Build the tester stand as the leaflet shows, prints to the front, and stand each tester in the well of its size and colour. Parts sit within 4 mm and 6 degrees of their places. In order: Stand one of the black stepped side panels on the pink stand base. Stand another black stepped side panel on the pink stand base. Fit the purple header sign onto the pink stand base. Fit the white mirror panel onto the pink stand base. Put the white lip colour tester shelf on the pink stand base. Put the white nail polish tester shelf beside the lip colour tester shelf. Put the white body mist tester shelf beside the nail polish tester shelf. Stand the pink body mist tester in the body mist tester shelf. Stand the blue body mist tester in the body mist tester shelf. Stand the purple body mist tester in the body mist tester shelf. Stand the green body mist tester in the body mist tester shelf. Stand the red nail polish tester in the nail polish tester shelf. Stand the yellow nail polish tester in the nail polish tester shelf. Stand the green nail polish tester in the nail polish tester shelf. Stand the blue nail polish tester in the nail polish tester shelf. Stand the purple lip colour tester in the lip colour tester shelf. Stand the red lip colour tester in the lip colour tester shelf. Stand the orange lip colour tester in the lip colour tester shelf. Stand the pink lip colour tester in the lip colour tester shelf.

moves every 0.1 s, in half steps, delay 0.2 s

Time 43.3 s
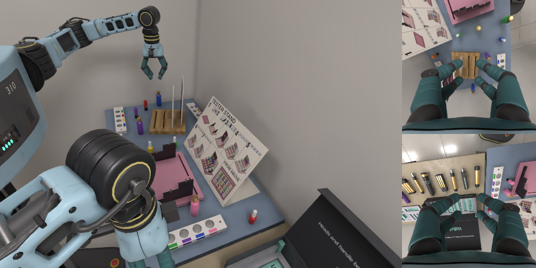C537 R490598296515599505471499596029t519477631i519523631m481523631r481477631e432558240 L459597477505600501401505491022t519519631i519481631m481481631r481519631e385564483

B537547500
B537546500
B534543499
B529538499
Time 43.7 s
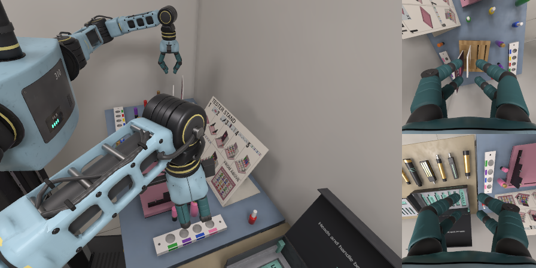C537 R503598317514599504471500596029t519477631i519523631m481523631r481477631e442558255 L473598498504600500401504491022t519519631i519481631m481481631r481519631e395564499

B523530500
B516519500
B507508500
hold
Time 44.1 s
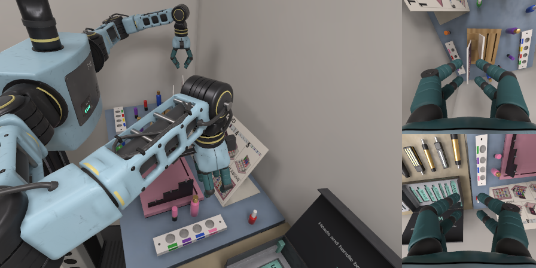C537 R513598333514599504471500596029t519477631i519523631m481523631r481477631e453558273 L483598515504600500400504491022t519519631i519481631m481481631r481519631e406564517

hold
hold
hold
hold
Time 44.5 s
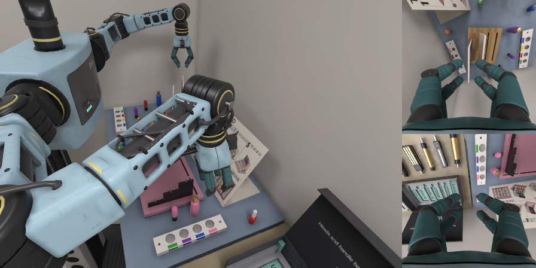C537 R513598332514599505471500596029t519477631i519523631m481523631r481477631e454558275 L483597514504600501401504491022t519519631i519481631m481481631r481519631e407564519

hold
hold
hold
hold
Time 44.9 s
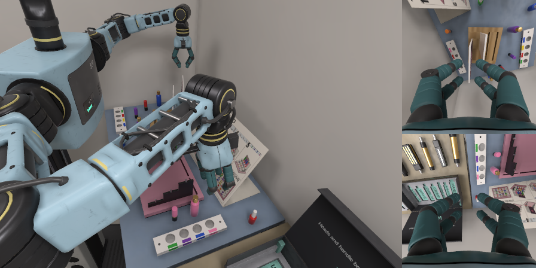C537 R514598334514599504471500596029t519477631i519523631m481523631r481477631e455558275 L484598515504600500400504491022t519519631i519481631m481481631r481519631e408564519

hold
hold
hold
R498502501 L498502501
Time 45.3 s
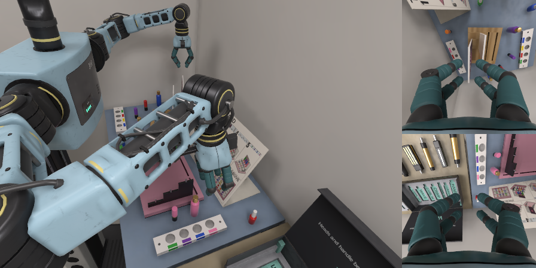C537 R514598333514599505471500596029t519477631i519523631m481523631r481477631e455558275 L483598515504600501401504491022t519519631i519481631m481481631r481519631e408564519

R498514499e500516500 L498514499e502516499
R495532497e500534500 L495532497e502534499
R497550497e500550500 L497550497e502550499
R498560499e500558500 L498560499e500556500
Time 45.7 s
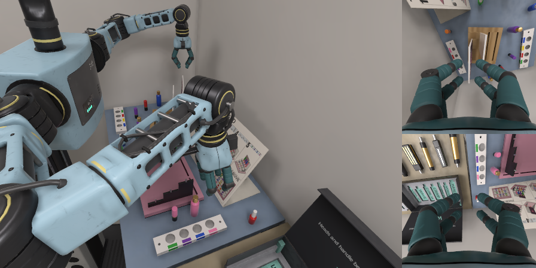C537 R514600333514599505471500596029t519477631i519523631m481523631r481477631e455558275 L484599515504600501400504491022t519519631i519481631m481481631r481519631e408564519

R500564500e502558499 L500562500e500556500
R498558501e502556499 L498556501e502554499
R498542499e502550501 L498542499e504552499
hold
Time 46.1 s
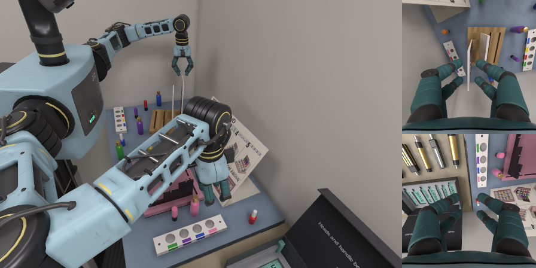C537 R514610333514599505471500596029t519477631i519523631m481523631r481477631e455567275 L484609515504600501400504491022t519519631i519481631m481481631r481519631e407573519

R498508499
R498502499
hold
hold
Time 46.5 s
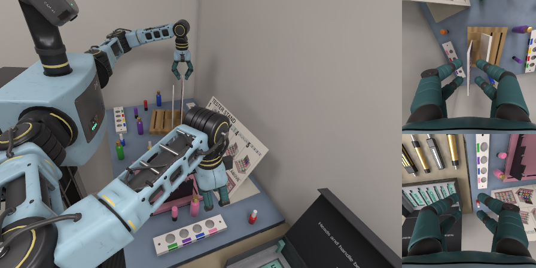C537 R514614333514599505471500596029t519477631i519523631m481523631r481477631e455574275 L484613515504600501401504491022t519519631i519481631m481481631r481519631e408580519

L498502499
L499510502
L497522505500502500500
L497528505
L499528502
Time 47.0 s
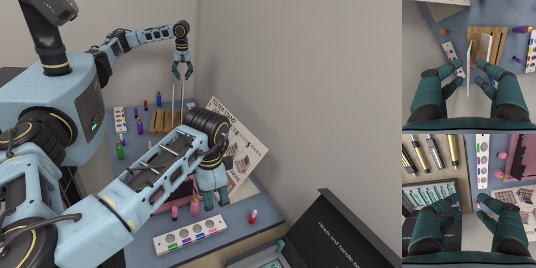C537 R514614333514599505471500596029t519477631i519523631m481523631r481477631e455574275 L484615515504600501400504491022t519519631i519481631m481481631r481519631e407580519

L498520501
hold
hold
hold
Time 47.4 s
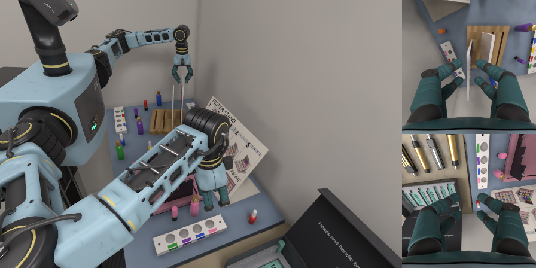C537 R514614333514599505471500596029t519477631i519523631m481523631r481477631e455574275 L484619516504600501400504492022t519519631i519481631m481481631r481519631e407580519

hold
L500520500499500498500
L501540502
L499554502
L494552502499500496500t500496500i500506500m500505500r500495500
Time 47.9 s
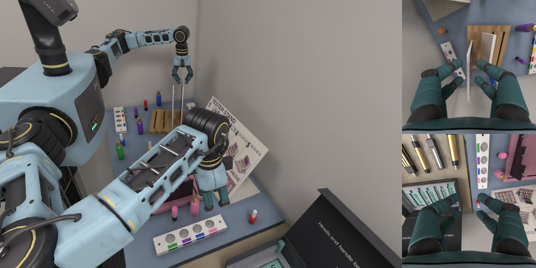C537 R514614333514599505471500596029t519477631i519523631m481523631r481477631e455574275 L484621516504600500400504492022t519519631i519481631m481481631r481519631e406580519

L494534500
Lt500496500r500495500
Lt500496500i500506500m500505500r500495500
L498500499t500496500i500506500m500505500r500495500
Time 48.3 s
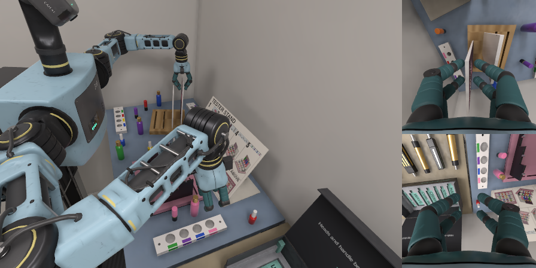C537 R514614333514599505471500596029t519477631i519523631m481523631r481477631e455574275 L484629516506600500401506492014t519516631i519486631m481485631r481515631e404581519

Lt500496500i500506500m500505500r500495500
Lt500496500i500506500m500505500r500495500
Lt500496500i500501500m500505500r500499500
Lt500498500m500505500
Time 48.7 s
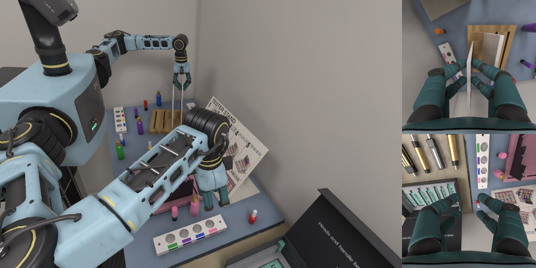C537 R514614333514599505471500596029t519477631i519523631m481523631r481477631e455574275 L484629516506600500401506492004t519512631i519491632m481490631r481511631e404581519

Lt500496498i500509496m500507497r500491496
Lt500488494i500522488m500518490r500479489
Lt500481489i500532480m500528481r500469481
L498494499t500480488i500533478m500530479r500467479
L498472499
L497448497t500481490m500529480r500469480
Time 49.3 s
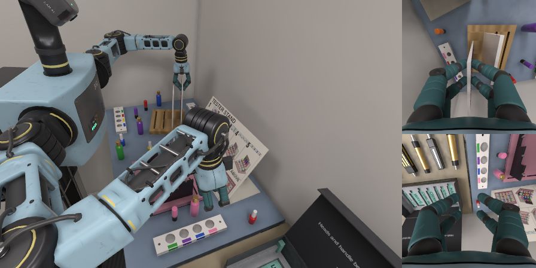C537 R514614333514599505471500596029t519477631i519523631m481523631r481477631e455574275 L484629516506600500401506492000t519509630i519493631m481493631r481509631e404581519

L499424488502498499500
L501412473
L506422436500496500500
L511440400498492501500
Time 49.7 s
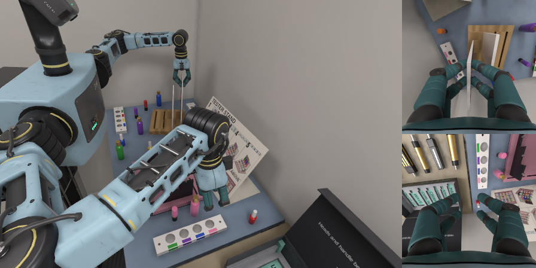C537 R514614333514599504471500596029t519477631i519523631m481523631r481477631e455574275 L484620516506600500401506491000t519509630i519493631m481493631r481509631e405580519

L516458367499490502500
L518468350497488503500
L519476340496488501500e581484487
L521482337496486501500e592478480
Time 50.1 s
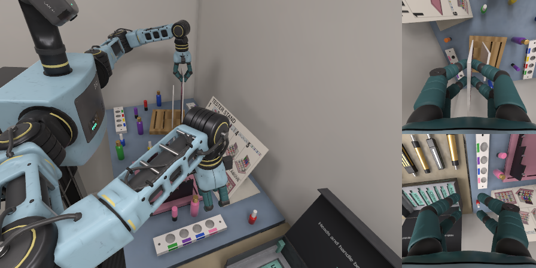C537 R514614333514599504471500596029t519477631i519523631m481523631r481477631e455574275 L486611502506600500401506488000t519509630i519493631m481493631r481509631e411579519

L518488336496486501500
L518492336496486501500
L520496335496486501500
L520498335496486501500
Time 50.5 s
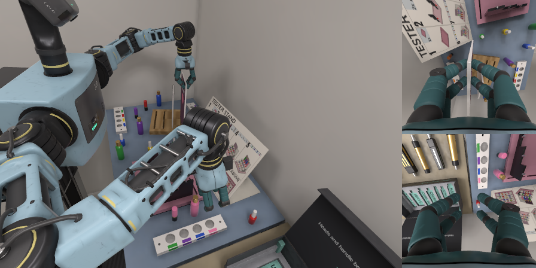C537 R514614333514599504471500596029t519477631i519523631m481523631r481477631e455574275 L490608476505600499402505480000t519509630i519493631m481493631r481509631e425576516

L520502335496486499500
L519506340494486500500e605482420
L517512353494488500500e590484420
L512518373496488499500
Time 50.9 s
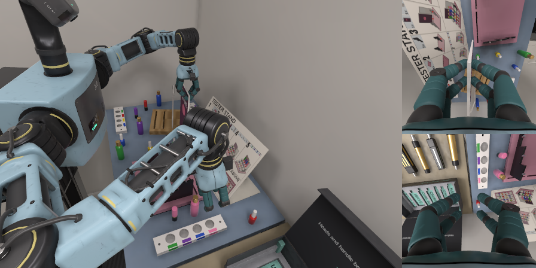C537 R514614333514599504471500596029t519477631i519523631m481523631r481477631e455574275 L494608445505600499404504471000t519509630i519493631m481493631r481509631e449572503

L503532404496490499500
L495546433496490499500
L485552460
L482548478
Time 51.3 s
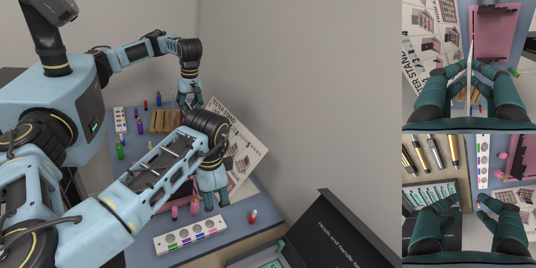C537 R514614333514599505471500596029t519477631i519523631m481523631r481477631e455574275 L496611426505600497406504465000t519509630i519493631m481493631r481509631e458571494

L485532490
hold
hold
Li500531479m500530479
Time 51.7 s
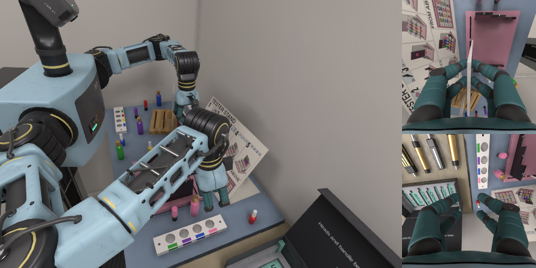C537 R514614333514599505471500596029t519477631i519523631m481523631r481477631e455574275 L494619421505600496407503462000t519509630i519493631m481493631r481509631e460574492

hold
hold
hold
L497498503
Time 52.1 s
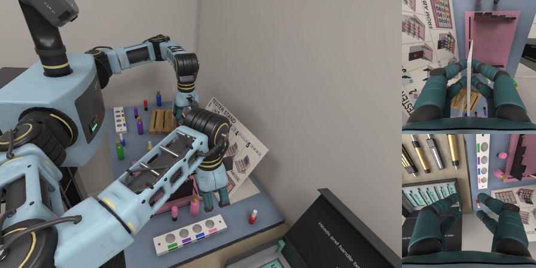C537 R514614333514599505471500596029t519477631i519523631m481523631r481477631e455574275 L494619420505600496407503462000t519509630i519493631m481493631r481509631e460575492

L497498505
hold
hold
hold
